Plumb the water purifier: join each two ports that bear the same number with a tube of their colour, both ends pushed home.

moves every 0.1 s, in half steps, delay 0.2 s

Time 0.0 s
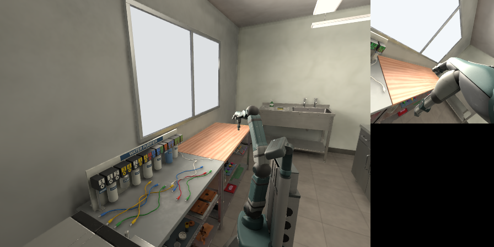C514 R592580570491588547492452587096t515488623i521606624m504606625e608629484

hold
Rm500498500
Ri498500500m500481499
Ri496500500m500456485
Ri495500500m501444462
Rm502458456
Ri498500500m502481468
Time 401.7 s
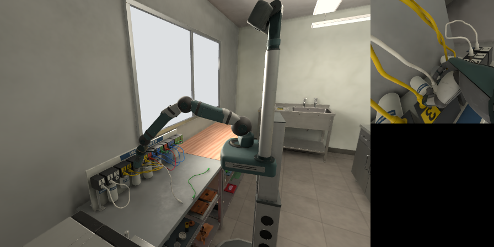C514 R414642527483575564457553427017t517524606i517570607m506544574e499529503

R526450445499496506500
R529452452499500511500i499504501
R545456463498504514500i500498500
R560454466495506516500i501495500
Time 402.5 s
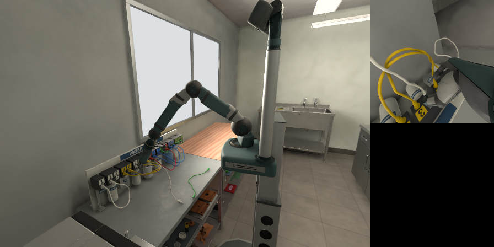C514 R431625511472573563449544426016t517525606i517570608m506544574e516503495

R606514454490506523500
R600536456490504523500
R592560462490504523500
R583576466490502520500
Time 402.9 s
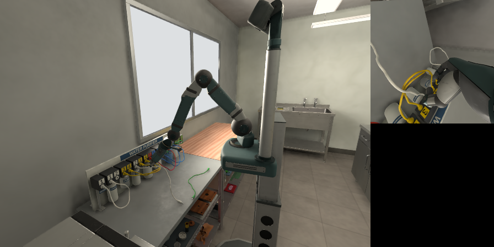C514 R452623501461571559439528426016t517526606i517569608m506544574e524496491

R572588472491502517500
R564594475492500516500
R560600479492500516500
R557600482491500515500
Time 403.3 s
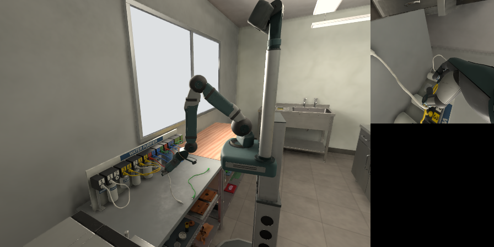C514 R468639495453569555434515426016t517526606i517569608m506544574e509511488

R548590483493500513500
R539574488494500512500
R524554492495500509500
R515538496495502506500
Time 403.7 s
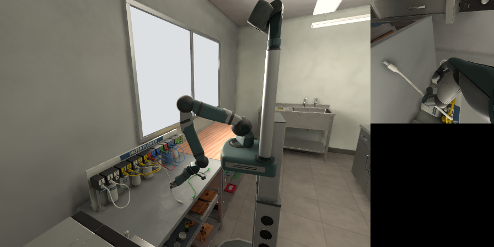C514 R478658491446567552433504426016t517526606i517569608m506544574e495537486

R506520498
hold
hold
R500500500
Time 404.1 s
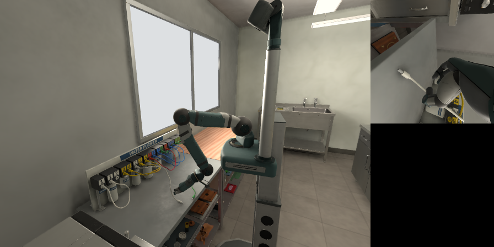C514 R481665490444566551433500426016t517526606i517569608m506544574e493546485

R500504500
R502522499
R504540499
R504548499
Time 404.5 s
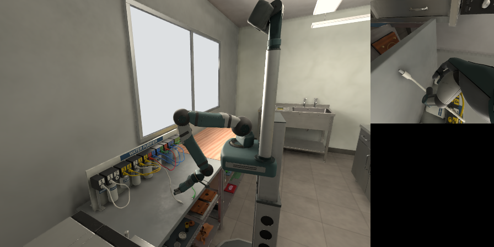C514 R481666490444566551433500426016t517526606i517569608m506544574e493548485

R502542499
R502526499
hold
hold
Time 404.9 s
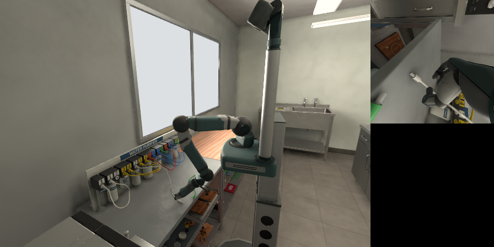C514 R482675490444566551433500426016t517526606i517569608m506544574e492557485

R500500500500500500500
R500502500t500502500i500499500
R496516501t501505499i501495498m500500499
R490532500t500502500i500497500m500500501
R491542502t500506498i501493497m500500499
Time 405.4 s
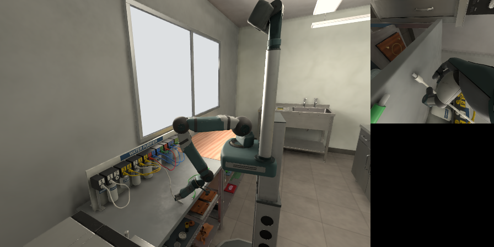C514 R481676490444566551433500426013t517527606i517568607m506544574e492558485

R496540501t500500501i500500501m500500501
R500530500t501504499i501495499m500500499
R502520499t500497501i499502501m500500501
R502510499
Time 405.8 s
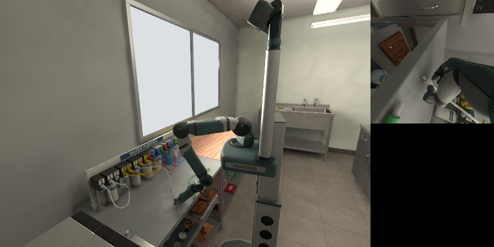C514 R480684490444566551433500426008t518531606i518564607m506544574e491565485

R500504500i499503501
hold
hold
hold
hold
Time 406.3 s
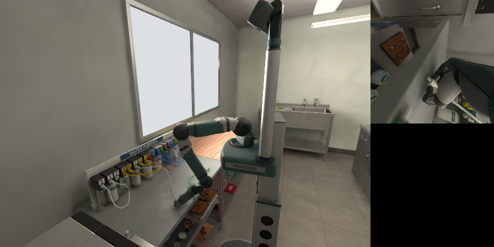C514 R480685490444566551433500426012t517528606i517566608m506544574e491567485

hold
R500498497
hold
R500500500
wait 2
R496498498t500502499i500498499
R492498496t501509497i502492496m500500498
R492498496496502495500t500503499i500497499m501500500
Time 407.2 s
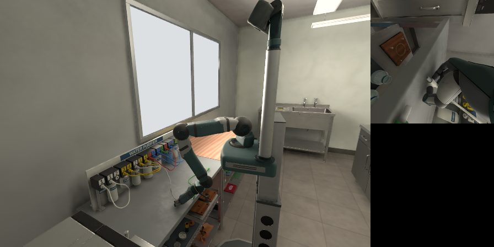C514 R480685490444566551433500426011t517528606i517565608m506544574e491566485

R495500496493506491500t501510497i502491497m500500498
R495500494485510484500t500499501i500499501m500500501
R493500488480514480500t501506498i501493497m500500498
R488500481474518477500t501511495i502488494m500500497
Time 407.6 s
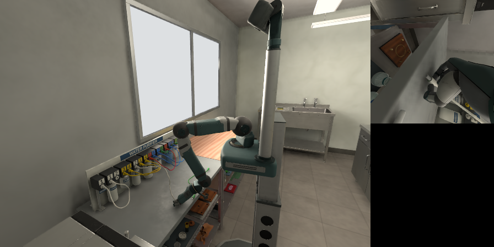C514 R479685489450572549430500428002t518534605i519560606m506543573e491562484

R483500478474518477500t501510495i502491495
R479498476476520478500t500508497i501492497m500500497
R478498472474520480500t500504499i500495499m500500497
R476500468473522481500t500502500i500496500m500500497
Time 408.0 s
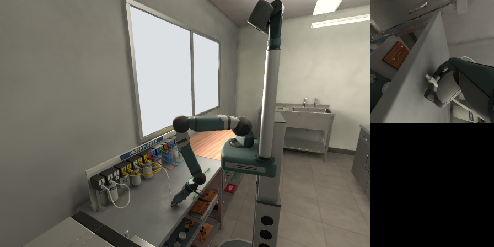C514 R476686485468586540422500438001t518535604i519559606m506543570e492553483

R472500466474524482500t500501500i501497499m500500497
R468500469475524484500t500501500i500498499m500500497
R468500469475526487500t500500499i500499499m500501498
R468500472476528488500t499500500m500501500
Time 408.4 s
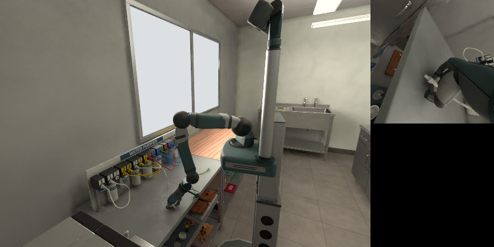C514 R472686479483594529413500450002t518534606i519559607m506543566e493548480

R468500472475528491500t500499500i500499500m500500502
R466500473475528491500m500500504
R468500474477528493500m500499504
R467500477477530493500i500500499m500500504
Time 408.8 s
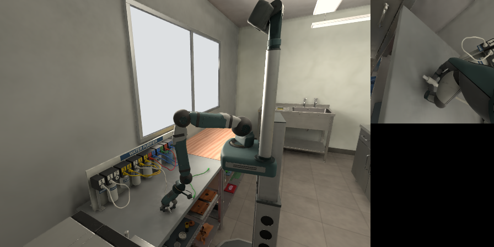C514 R465687472496599512405500470004t518533606i518560608m506544567e494546478

R466500479476530496500
R467500480476530498500m500500502
R468500482476530498500
R469502483477530500500m500500502
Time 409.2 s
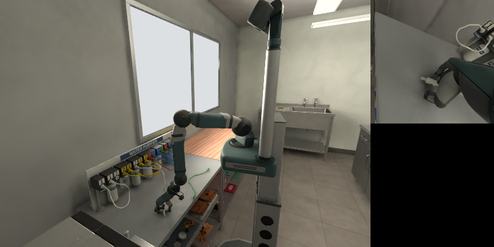C514 R458687467500600496400500491004t518533606i518560607m506544571e494546476

R471502485476530501500i500500501
R475502487477530503500
R474500490475528504500
R478500492476528506500
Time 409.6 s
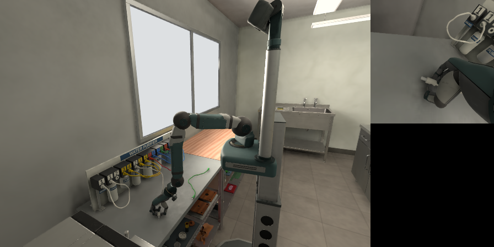C514 R453687463499598481400500510004t518533606i518560608m506543572e494548476

R482502493475528507500
R488502494473528508500
R493502498476526508500
R496500501484516505500
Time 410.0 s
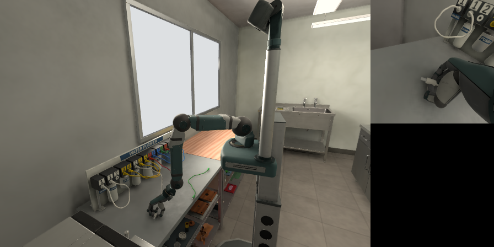C514 R448687460488592463405500531004t518533606i518561608m506543572e493552476

R498500501
hold
hold
R499500498497504502500
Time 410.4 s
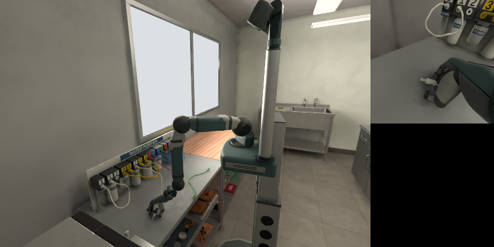C514 R448687460483589458408501538004t518533606i518561608m506543572e493554476

R497502500491508505500
R496504498486512505500
R496504498483514508500
R495502496482514509500
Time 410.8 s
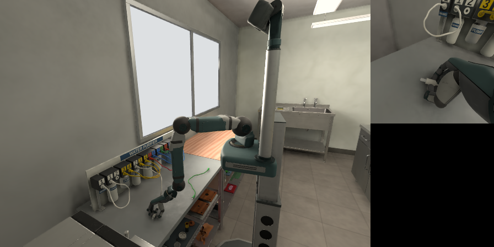C514 R447687460480587455409500541004t518533606i518561608m506543572e493555476

R495504496483514511500i500499500
R496504498488508507500
hold
hold
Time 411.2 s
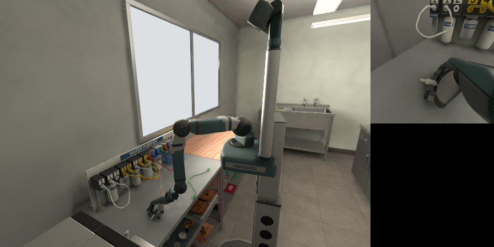C514 R446687459470579447413500550004t518533606i518560608m506543572e492559476

hold
Rt501505498i501495498
R500500500t501513494i502489494m500500498
Rt502520489i503482489m500500497
R502500499500500500500t502519489m500500497
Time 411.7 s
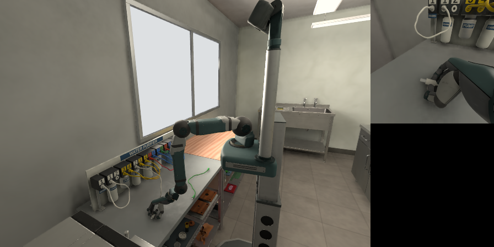C514 R445687459469579447414500550002t518534606i519559607m506543572e492560476

Rt502517490i503484490m500500497
Rt502518490i502484490m500500497
Ri502483490m500500497
R500498500t503518489i503483489m500500497
